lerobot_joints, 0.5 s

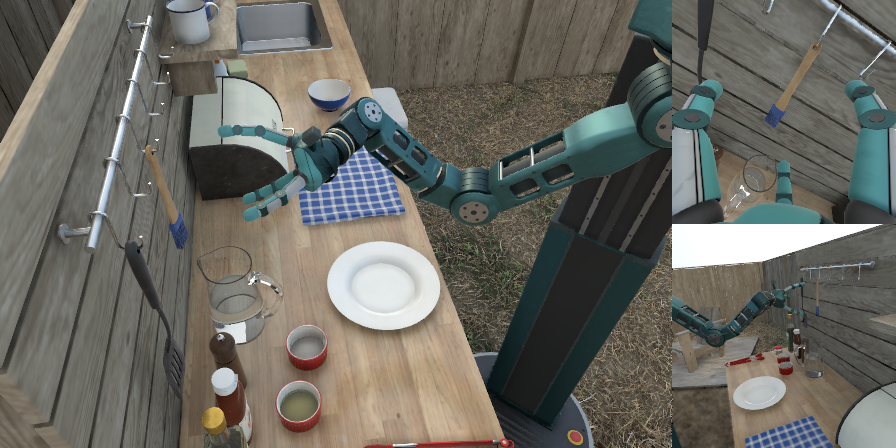R joints 66 41 89 73 -78 49, 500 -512 451, 80 -59 -13, -60 -80 -4, 148, tips 0 -84 153, 73 42 153, -73 42 153. Torso joints 845. Camera 932 1 996, -57 -43 -70, -59 80 -1
{"j1.pos": 65.9, "j2.pos": 41.4, "j3.pos": 88.8, "j4.pos": 73.2, "j5.pos": -77.6, "j6.pos": 49.2, "grip.pos": 100, "thumb_x.pos": 0.0, "thumb_y.pos": -84.5, "thumb_z.pos": 152.6, "index_x.pos": 72.6, "index_y.pos": 41.9, "index_z.pos": 152.5, "middle_x.pos": -73.0, "middle_y.pos": 42.1, "middle_z.pos": 152.7, "t1.pos": 845.3}

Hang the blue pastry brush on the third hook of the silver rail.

{"j1.pos": 66.0, "j2.pos": 41.0, "j3.pos": 89.4, "j4.pos": 73.4, "j5.pos": -77.7, "j6.pos": 49.3, "grip.pos": 100, "thumb_x.pos": 0.0, "thumb_y.pos": -83.8, "thumb_z.pos": 152.7, "index_x.pos": 72.8, "index_y.pos": 42.2, "index_z.pos": 152.4, "middle_x.pos": -73.5, "middle_y.pos": 42.4, "middle_z.pos": 152.5, "t1.pos": 845.3}
